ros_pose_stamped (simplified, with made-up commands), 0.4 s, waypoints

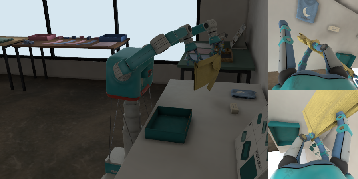R 481 -63 310, 36 -18 -92, 82 -41 40, 1, tips 0 -3 123, 76 0 122, 0 12 123, -76 0 122. L 611 200 311, 34 -17 -92, 82 -42 38, 1, tips 0 5 124, 81 0 120, 0 -9 123, -84 0 118. Base. Camera 699 -1791 781, -33 88 -35, 94 34 -4
right_pose: {position: {x: 0.4814, y: -0.0629, z: 0.3104}, orientation: {x: 0.833, y: 0.514, z: 0.105, w: 0.176}}
right_gripper: {position: 0.0011}
right_thumb: {thumb_x: 0.0000, thumb_y: -0.0027, thumb_z: 0.1232}
right_index: {index_x: 0.0755, index_y: 0.0000, index_z: 0.1216}
right_middle: {middle_x: 0.0000, middle_y: 0.0118, middle_z: 0.1229}
right_ring: {ring_x: -0.0758, ring_y: 0.0000, ring_z: 0.1217}
left_pose: {position: {x: 0.6106, y: 0.2004, z: 0.3106}, orientation: {x: 0.835, y: 0.514, z: 0.102, w: 0.167}}
left_gripper: {position: 0.0008}
left_thumb: {thumb_x: 0.0000, thumb_y: 0.0052, thumb_z: 0.1238}
left_index: {index_x: 0.0813, index_y: 0.0000, index_z: 0.1198}
left_middle: {middle_x: 0.0000, middle_y: -0.0091, middle_z: 0.1228}
left_ring: {ring_x: -0.0837, ring_y: 0.0000, ring_z: 0.1184}
base: {forward: 0.0000, left: 0.0000, turn_left: 0.000}

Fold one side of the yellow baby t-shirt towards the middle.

right_pose: {position: {x: 0.5427, y: -0.0790, z: 0.3097}, orientation: {x: 0.767, y: 0.598, z: 0.141, w: 0.187}}
right_gripper: {position: 0.0000}
right_thumb: {thumb_x: 0.0000, thumb_y: 0.0196, thumb_z: 0.1063}
right_index: {index_x: 0.0751, index_y: 0.0000, index_z: 0.1218}
right_middle: {middle_x: 0.0000, middle_y: -0.0190, middle_z: 0.1002}
right_ring: {ring_x: -0.0754, ring_y: 0.0000, ring_z: 0.1219}
left_pose: {position: {x: 0.6135, y: 0.2076, z: 0.3097}, orientation: {x: 0.770, y: 0.597, z: 0.140, w: 0.178}}
left_gripper: {position: 0.0000}
left_thumb: {thumb_x: 0.0000, thumb_y: -0.0178, thumb_z: 0.1074}
left_index: {index_x: 0.0852, index_y: 0.0000, index_z: 0.1171}
left_middle: {middle_x: 0.0000, middle_y: 0.0220, middle_z: 0.0984}
left_ring: {ring_x: -0.0846, ring_y: 0.0000, ring_z: 0.1181}
